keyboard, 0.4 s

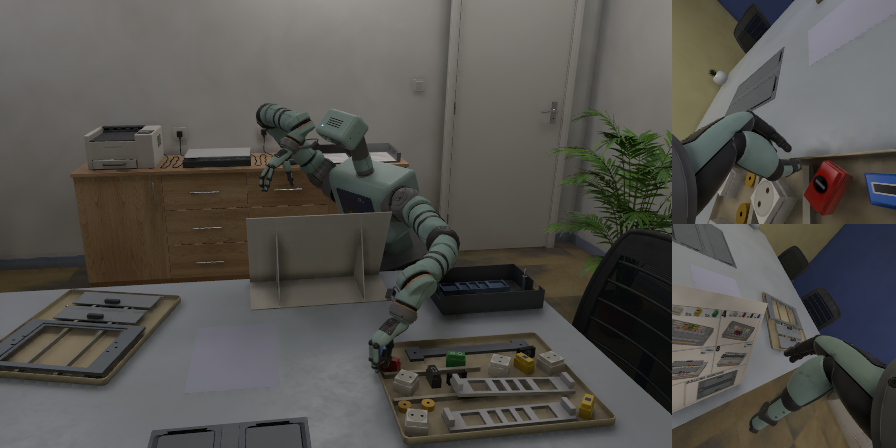R -178 431 1693, 0 100 0, -78 0 -62, 81, tips 13 -10 103, 18 89 104, 3 90 105. L 102 699 1106, 0 100 0, 73 0 68, 6, tips 13 -26 105, 13 -53 106, 5 -37 62. Base. Camera 742, 0 31 95, 100 0 0

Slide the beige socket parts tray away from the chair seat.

L> f16 w1
